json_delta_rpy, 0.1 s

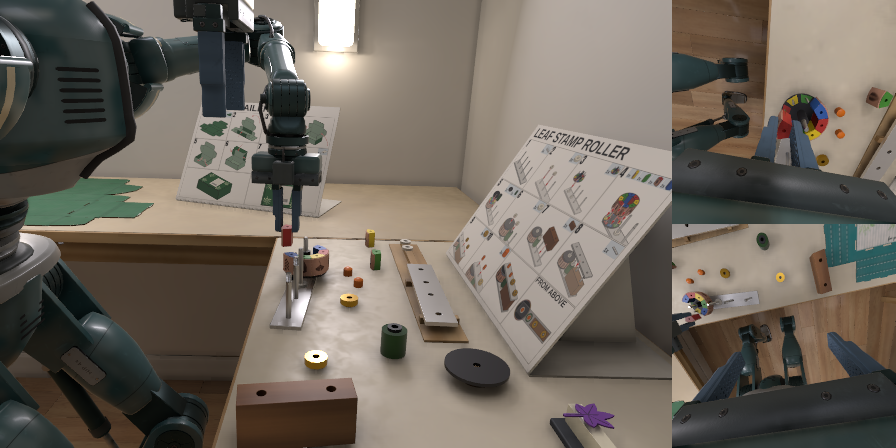R 317 -153 305, 0 0 -100, 0 -100 0, 110. L 367 125 91, 1 -1 -100, 99 -12 1, 17. Base. Camera 410 -676 328, 5 96 -28, 100 -4 3

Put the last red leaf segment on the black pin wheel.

{"left": {"position": {"x": 0.2, "y": -0.2, "z": -2.2}, "rotation": {"roll": 0.0, "pitch": 0.0, "yaw": 0.2}, "grip": 0.14}}
